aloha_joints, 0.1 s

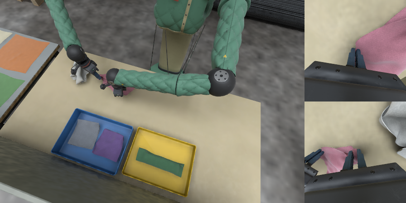R joints 69 76 -90 118 90 -63 -122, 601 -393 46, 0 31 -95, -32 -90 -29, 13. L joints 83 7 -106 94 82 -74 18, 654 -211 13, -1 0 -100, -95 -32 1, 4. Torso joints 719. Base. Camera 988 84 847, -39 -9 -92, -31 95 4
[1.447, 0.120, -1.849, 1.643, 1.423, -1.283, 0.312, 0.04, 1.204, 1.335, -1.565, 2.068, 1.564, -1.093, -2.136, 0.12, 0.719, 0.000, 0.000, 0.000]

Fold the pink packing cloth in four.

[1.442, 0.118, -1.852, 1.641, 1.421, -1.281, 0.313, 0.06, 1.204, 1.335, -1.564, 2.068, 1.565, -1.094, -2.136, 0.06, 0.718, 0.000, 0.000, 0.000]
